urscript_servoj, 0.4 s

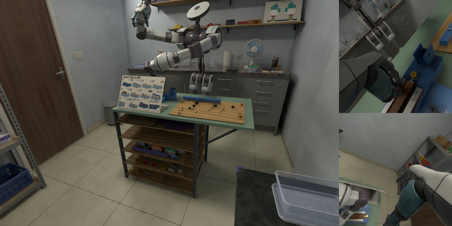R joints 114 47 -57 104 -104 107 -131, 650 -221 1494, 0 0 -100, 100 0 0, 119, tips 21 -14 152, 30 130 154, 6 130 155. L joints 94 8 -104 70 117 -95 -130, 606 -80 917, 0 -2 -100, 99 -17 0, 13, tips 23 -41 153, 34 -74 154, 9 -75 155. Torso joints 543. Base. Camera 1834 1043 1395, -70 -58 -41, -63 78 -4
servoj([1.9818, 0.8256, -0.9919, 1.8138, -1.8202, 1.8595, -2.2795]) # right
rq_move(0) # right
set_thumb([0.021, -0.014, 0.152]) # right
set_index([0.030, 0.130, 0.154]) # right
set_middle([0.006, 0.130, 0.155]) # right
servoj([1.6407, 0.1407, -1.8200, 1.2221, 2.0353, -1.6584, -2.2670]) # left
rq_move(226) # left
set_thumb([0.023, -0.041, 0.153]) # left
set_index([0.034, -0.074, 0.154]) # left
set_middle([0.009, -0.075, 0.155]) # left
set_torso([0.543])
set_base([0.000, 0.000, 0.0000])

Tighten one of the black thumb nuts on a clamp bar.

servoj([1.9840, 0.8250, -0.9910, 1.8133, -1.8203, 1.8597, -2.2795]) # right
servoj([1.7050, 0.0321, -1.9345, 1.2831, 1.7968, -1.8117, -2.8098]) # left
rq_move(255) # left
set_thumb([0.021, -0.053, 0.149]) # left
set_index([0.033, -0.070, 0.152]) # left
set_middle([0.009, -0.067, 0.152]) # left
set_base([0.000, 0.000, -0.0001])
